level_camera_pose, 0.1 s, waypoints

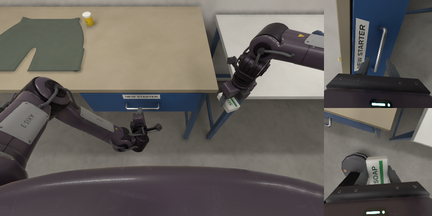R 271 545 339, 0 100 0, 94 0 34, 52. L -111 723 373, -8 49 87, 12 87 -48, 47. Base. Head 0 60. Camera 831, 0 87 49, 100 0 0
R568636335500600500594500534052 L472681343492549587512587452047 B500500500 E500500

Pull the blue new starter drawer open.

R568636335500600500594500534040 L472682343495547588508588454047 B499500500
